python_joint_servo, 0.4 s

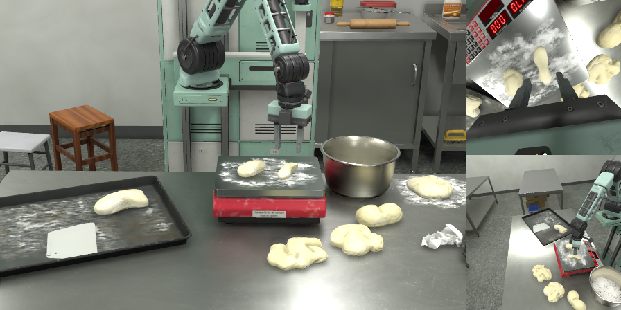R joints -39 32 -7 110 5 38 52, 612 146 997, 0 0 -100, 37 93 0, 50. Torso joints 741. Camera 2272 35 1661, -92 -2 -38, -3 100 0
arm.servo_j([-0.689, 0.561, -0.115, 1.921, 0.090, 0.664, 0.902])
arm.gripper.move(0.050)
torso.move(0.741)

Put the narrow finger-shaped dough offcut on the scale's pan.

arm.servo_j([-0.693, 0.459, -0.123, 1.886, 0.077, 0.798, 0.910])
